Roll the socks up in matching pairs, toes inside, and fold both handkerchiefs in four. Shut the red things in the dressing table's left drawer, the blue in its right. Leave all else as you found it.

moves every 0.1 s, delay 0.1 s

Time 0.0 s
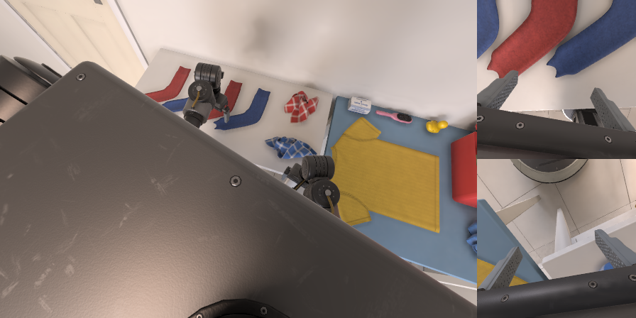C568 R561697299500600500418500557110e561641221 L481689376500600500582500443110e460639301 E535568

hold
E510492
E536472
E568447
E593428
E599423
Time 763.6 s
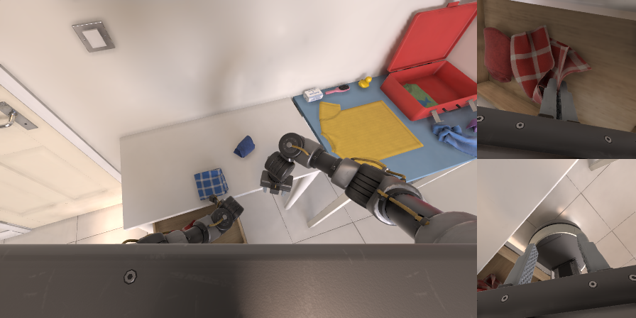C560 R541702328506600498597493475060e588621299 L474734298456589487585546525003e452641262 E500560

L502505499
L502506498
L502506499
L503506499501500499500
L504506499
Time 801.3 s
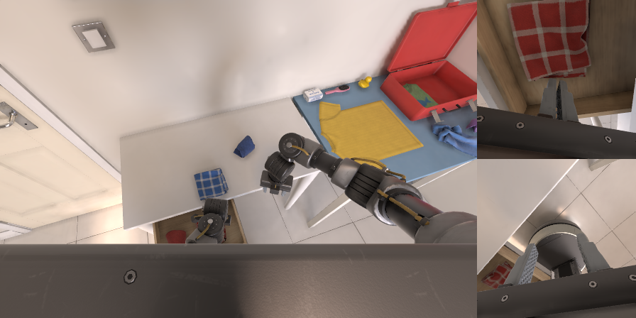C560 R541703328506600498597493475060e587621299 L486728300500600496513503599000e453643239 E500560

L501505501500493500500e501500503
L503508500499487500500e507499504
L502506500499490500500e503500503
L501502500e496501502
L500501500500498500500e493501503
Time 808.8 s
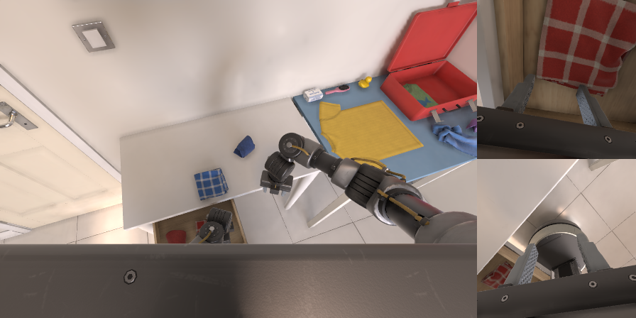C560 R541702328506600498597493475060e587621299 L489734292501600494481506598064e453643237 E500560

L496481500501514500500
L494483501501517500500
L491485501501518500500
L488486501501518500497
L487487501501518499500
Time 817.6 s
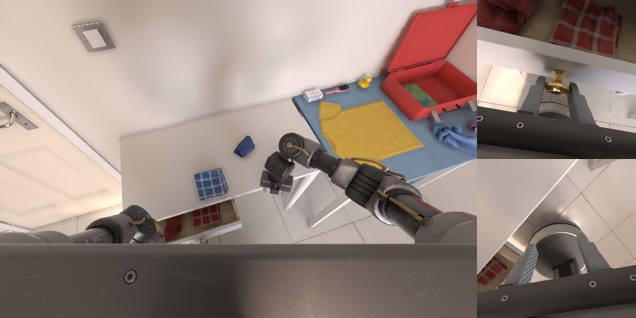C560 R541702328506600498597493475060e587621299 L465739287481575563596500529035e436636278 E500560

L493500522505500502500
L493500522505500502500
L492500523504500502500
L492500523504500501500
L492500523504500501500
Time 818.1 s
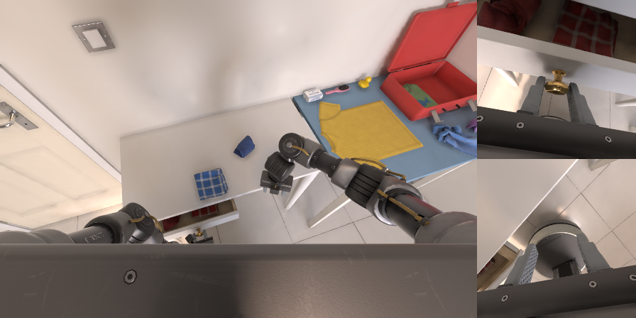C560 R541703328506600498597493475060e587621299 L461739298479570568596500530035e435636279 E500560

L492500522504500502500
L492500523505500502500
L493500522505500502500e500501498
L493500522504500502500e499502496
L493500521504500502500e499502496
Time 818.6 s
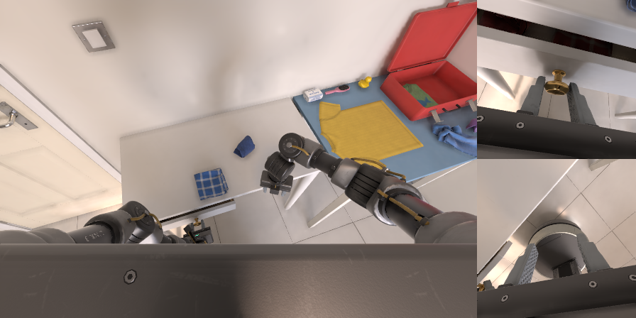C560 R541702328506600498597493475060e587621299 L458738309477564573596500530035e435636280 E500560

L493500521504500501500e502501497
L494500517504500501500e502501497
L495500513503500501500e502501496
Le501501497
hold
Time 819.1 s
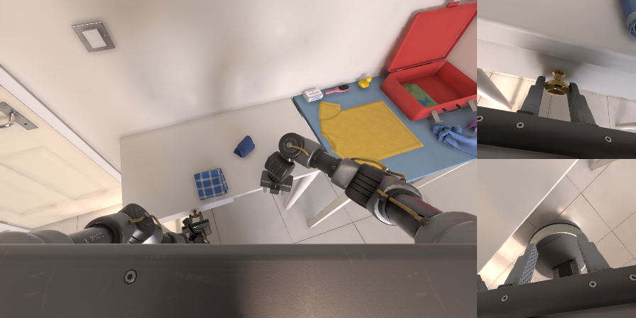C560 R541703328506600498597493475060e587621299 L456739316476561576596500530035e436636278 E500560

hold
L499500501
L499500502
L498500504
L498500505e498502497
L498500505e498502495
L498500503
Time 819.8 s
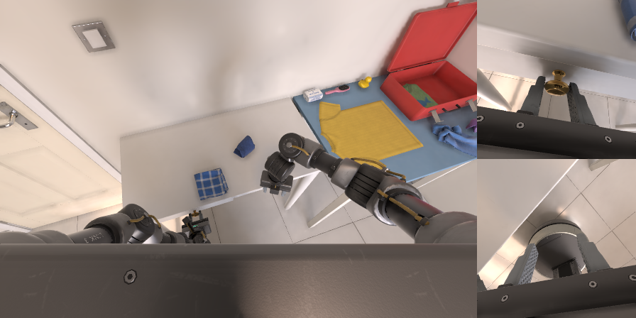C560 R541702328506600498597493475060e587621299 L455738317476561576596500530034e435636277 E500560

L499500503
L499500502501501500500
L499500503
L499500502
L499500502
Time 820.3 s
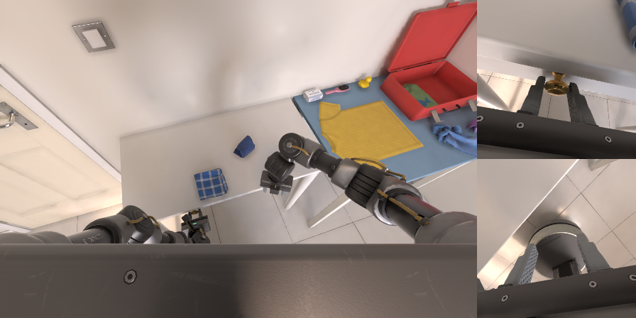C560 R541703328506600498597493475060e587621299 L455739320476560577596500530035e435636277 E500560

L499500502e498502497
L499500503e498502496
L498500504e498501497
L498500505e498501498
hold
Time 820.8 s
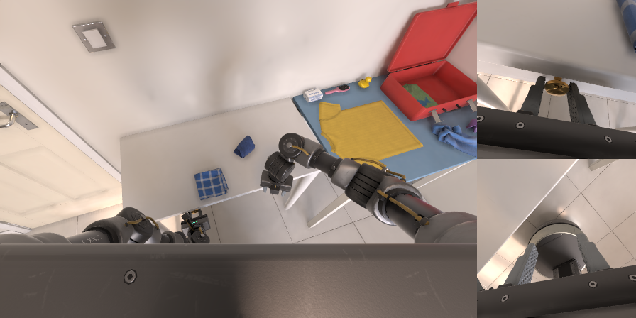C560 R541702328506600498597494475060e587621299 L454739321477560576596500529034e434637276 E500560

hold
hold
L498500505500501501504
L498500504500501501522
L498499503e499501496
L499499502e499502494
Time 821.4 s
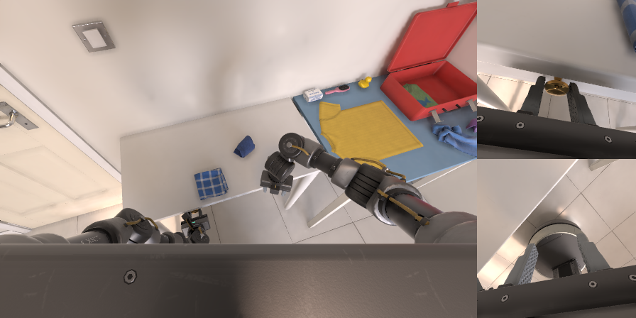C560 R541702328506600498597493475060e587621299 L454738321476560577596500529044e434637275 E500560

Le500502496
hold
hold
hold
hold
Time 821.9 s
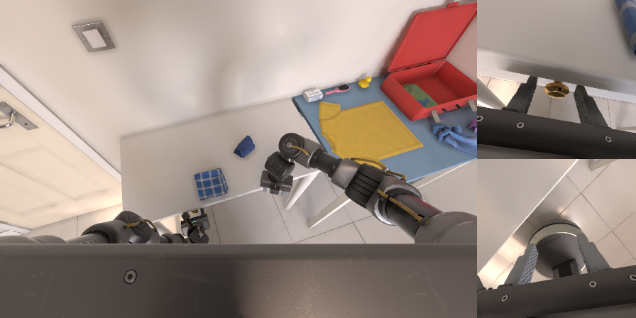C560 R541703328506600498597493475060e587621299 L454738321477560577596501529056e434638274 E500560

hold
L503496492
L506492483500500499500e495502495
L508487475e494503491
L509483470500499499500e495503491
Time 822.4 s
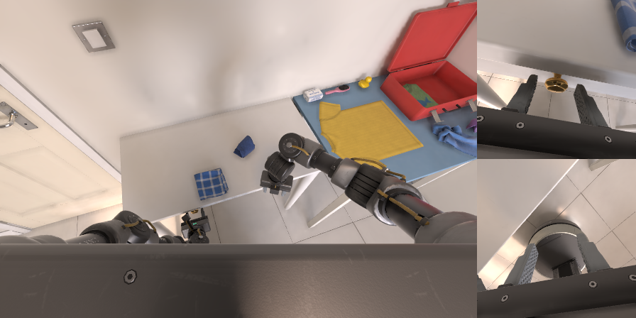C560 R541703328506600498597493475060e587621299 L456735315477560576596500528056e432638272 E500560

L508481468497499498500e490501496
L505481471493500498500e484498501
L500480473489500497500e475495505
L495480472486500496503e467492504
L491479473484500495500e460490501
